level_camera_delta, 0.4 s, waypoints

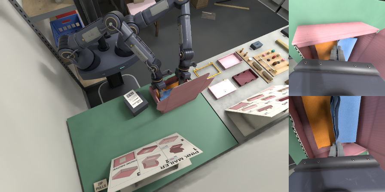R 84 887 455, 20 90 -39, 39 -44 -81, 3. L 219 883 516, -6 87 -48, 38 -43 -82, 3. Base. Camera 1754, -3 89 45, 100 3 0

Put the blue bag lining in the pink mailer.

R499497500501500500537 L501498501500499500537 B500500500
